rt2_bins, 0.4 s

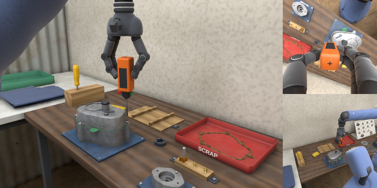R 575 -274 1073, 2 0 -100, -26 97 -1, 36, tips 0 -29 176, 15 29 177, -15 29 177. Camera 17 -756 1238, 76 57 -31, 60 -80 0

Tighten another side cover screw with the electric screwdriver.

0 128 127 127 128 128 128 220 128 128 128 128 128 128 128 128 128
